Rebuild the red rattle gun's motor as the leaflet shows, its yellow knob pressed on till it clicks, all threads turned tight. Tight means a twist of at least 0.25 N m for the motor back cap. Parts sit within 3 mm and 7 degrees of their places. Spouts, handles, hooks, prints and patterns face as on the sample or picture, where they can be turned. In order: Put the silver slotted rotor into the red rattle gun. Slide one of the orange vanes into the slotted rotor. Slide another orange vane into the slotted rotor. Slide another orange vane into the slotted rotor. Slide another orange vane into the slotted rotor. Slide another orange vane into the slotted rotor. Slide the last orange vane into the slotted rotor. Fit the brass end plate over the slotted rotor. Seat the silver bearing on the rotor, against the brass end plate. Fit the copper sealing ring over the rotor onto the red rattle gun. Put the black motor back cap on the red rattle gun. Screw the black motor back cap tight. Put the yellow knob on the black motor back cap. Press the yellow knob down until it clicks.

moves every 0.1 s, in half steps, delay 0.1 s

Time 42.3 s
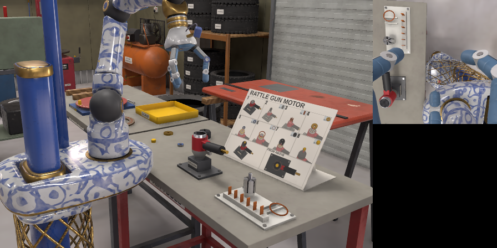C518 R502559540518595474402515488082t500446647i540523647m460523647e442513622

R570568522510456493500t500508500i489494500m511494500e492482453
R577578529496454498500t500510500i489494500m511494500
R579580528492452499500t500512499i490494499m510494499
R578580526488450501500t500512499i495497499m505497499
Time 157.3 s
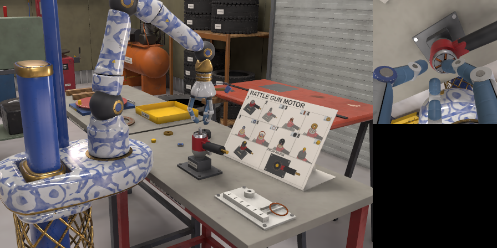C518 R518610619499600500453500412024t500480647i517510647m483510647e451506598

Rt500453503i541524503m459524503
Rt500451497i545526497m455526497
Rt500464494i534519494m467519494
hold
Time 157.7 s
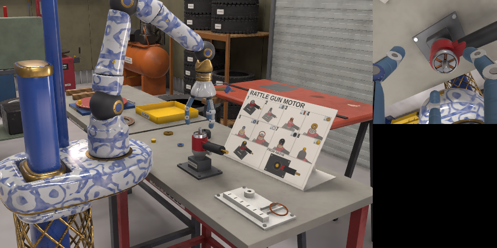C518 R518611619499600500453500412108t500436651i553531652m447531652e451506598

hold
hold
hold
R493506520502494496500t500504500i498499500m502499500
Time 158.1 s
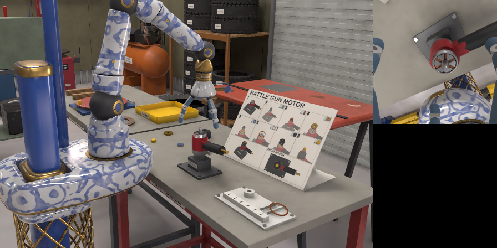C518 R518611619499600500453500412142t500418647i571540647m430540647e451506598

R484514542504488492500t500513500i493496500m507496500
R476520558508484484500i489494500m510494500
R474522565511480479500t500510500i490495500m510494500
R472520566516478475500t500506500i490495500m510495500
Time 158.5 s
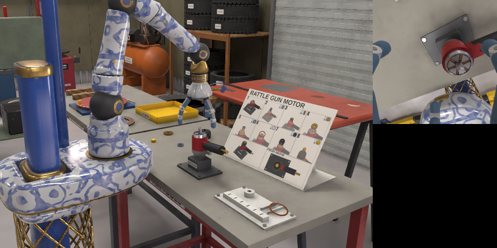C518 R515613626505600503460505409129t500429647i564536647m437537647e449506598

R474518568518478474500t500505500i490495500m510494500
R473520573516474478500t500504500i490494500m510494500
R471524580512470483500t500505500i491494500m510494500
R468528590507466490500t500507500i490494500m510494500
